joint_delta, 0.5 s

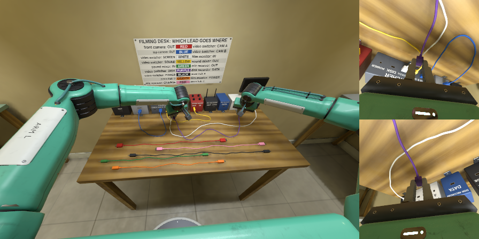R joints 94 57 -105 92 68 -69 70, 693 -430 73, 36 -21 -91, 48 88 -1, 16. L joints 95 8 -106 81 -108 79 -80, 690 -9 76, 38 18 -91, -41 91 1, 16. Torso joints 585. Base. Head -4 43. Camera 139 -8 561, 73 -5 -69, -7 -100 0

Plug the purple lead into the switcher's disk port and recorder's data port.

R497455502458553576298484 L483470514414508414282484 T499 B500500500
